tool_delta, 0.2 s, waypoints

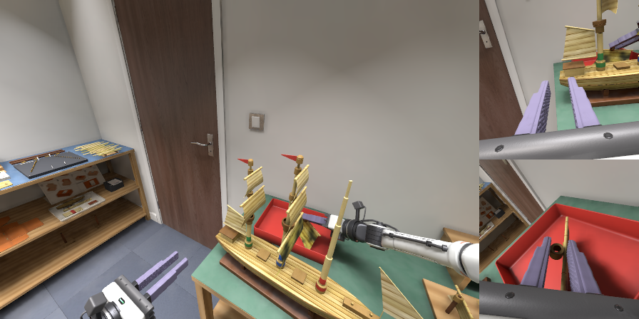R 285 531 599, -49 41 77, 79 58 20, 26. L -176 478 362, 54 9 84, 84 0 -54, 30. Base. Camera 624, 0 40 92, 100 0 0

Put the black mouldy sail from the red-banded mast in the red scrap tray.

R500500500500500500540 L500500500
